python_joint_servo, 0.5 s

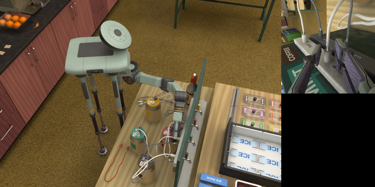R joints 34 103 56 54 88 76 107, 495 -698 384, -17 -75 -64, 23 60 -77, 28. Torso joints 539. Base. Camera 297 -1617 1822, 0 67 -75, 100 -4 -4
arm.servo_j([0.589, 1.806, 0.984, 0.943, 1.536, 1.321, 1.869])
arm.gripper.move(0.028)
torso.move(0.539)
base.move(0.000, 0.000, 0.000)

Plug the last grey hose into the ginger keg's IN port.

arm.servo_j([0.554, 1.820, 0.968, 0.981, 1.520, 1.345, 1.848])
arm.gripper.move(0.034)
